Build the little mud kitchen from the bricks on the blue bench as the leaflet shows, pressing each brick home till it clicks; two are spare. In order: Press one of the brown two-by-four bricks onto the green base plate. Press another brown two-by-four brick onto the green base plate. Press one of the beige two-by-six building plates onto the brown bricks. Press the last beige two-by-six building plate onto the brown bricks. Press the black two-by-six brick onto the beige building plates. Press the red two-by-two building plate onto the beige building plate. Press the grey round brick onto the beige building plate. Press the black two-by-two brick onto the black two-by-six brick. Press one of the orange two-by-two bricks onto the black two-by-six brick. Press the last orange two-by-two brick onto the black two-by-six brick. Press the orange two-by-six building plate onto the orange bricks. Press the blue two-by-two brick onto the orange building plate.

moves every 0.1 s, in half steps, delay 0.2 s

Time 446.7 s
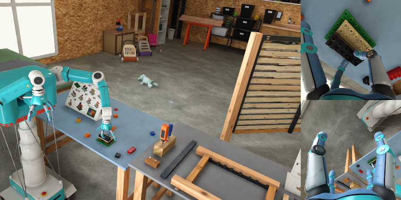C527 R368672527500600500554500584126t500427623i572500623m500572623r428500623e310651496 L444764610500600500556500583022t500517623i596500608m500482623r404500609e418672667

Lt500496498i499500501m500507497r500500501
Lt500493496i496500503m500512494r502500502
Lt500491495i495500504m500516493r505500504
Li495500504r505500504
Li495500504r505500504
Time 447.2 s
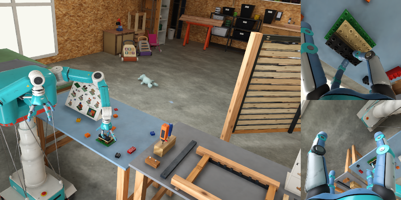C527 R368672527500600500555500584126t500427623i572500623m500572623r428500623e310651496 L444763610500600500556500583018t500515623i594500610m500484623r405500609e418672667

Li495500504r505500504
Li494500504r505500504
Li494500504r506500504
L497510504i494500504r506500504
